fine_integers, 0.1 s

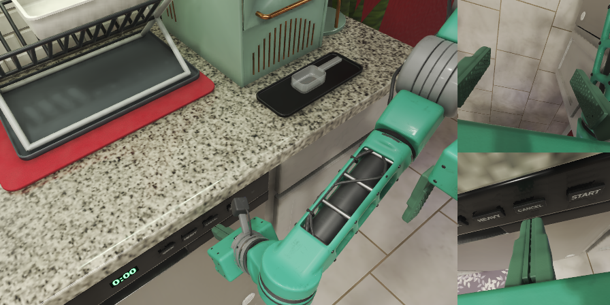R 556 -360 819, 0 -82 -58, -100 0 0, 0. L 400 -45 1043, 0 0 -100, 0 -100 0, 104. Camera 733 -21 1466, -37 -56 -74, -80 60 -6
55551,-35998,81857,16427,-16463,8513,0,40047,-4515,104299,31413,-3,3,10400

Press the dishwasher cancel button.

54978,-33930,82056,16427,-16463,8513,4000,40048,-4534,104303,31413,-3,3,10400
